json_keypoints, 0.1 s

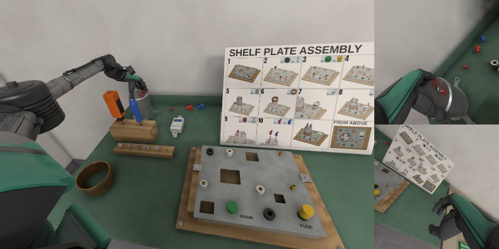R 431 -333 332, 0 0 -100, 94 34 0, 31, tips 15 24 124, 24 70 126, 6 70 125, -10 40 66, -22 39 59. L 558 660 118, -1 0 -100, -99 -16 0, 93, tips 16 7 125, 21 -101 126, 3 -102 125, -13 -98 122, -28 -97 106. Base. Head 34 33. Camera 135 50 491, 61 47 -64, 56 -83 -8
{"right": {"points": [430.7, -332.6, 451.5, 406.6, -341.6, 331.6, 454.6, -324.3, 331.5], "thumb": [15.3, 23.7, 124.4], "index": [24.0, 69.7, 125.8], "middle": [6.1, 69.8, 125.0], "ring": [-9.9, 40.1, 66.1], "little": [-21.6, 39.4, 59.4]}, "left": {"points": [558.2, 660.0, 238.1, 501.7, 651.3, 118.3, 613.5, 669.6, 117.8], "thumb": [15.8, 7.0, 124.6], "index": [20.9, -101.1, 125.5], "middle": [3.2, -101.6, 125.3], "ring": [-13.0, -98.1, 121.5], "little": [-27.8, -96.6, 106.2]}, "base": [0.0, 0.0, 0.000], "head": [0.600, 0.579]}

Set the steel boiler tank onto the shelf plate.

{"right": {"points": [430.6, -332.4, 451.7, 406.5, -341.4, 331.7, 454.6, -324.1, 331.7], "thumb": [15.0, 23.4, 124.5], "index": [24.0, 70.3, 125.8], "middle": [6.1, 69.9, 124.9], "ring": [-10.0, 40.1, 66.0], "little": [-21.5, 39.1, 59.4]}, "left": {"points": [558.8, 654.3, 264.8, 509.8, 648.5, 144.8, 607.4, 661.4, 144.7], "thumb": [17.2, -45.1, 122.6], "index": [20.1, -71.5, 128.3], "middle": [3.8, -83.3, 124.5], "ring": [-12.3, -89.2, 122.4]}, "base": [0.0, -0.2, 0.000]}
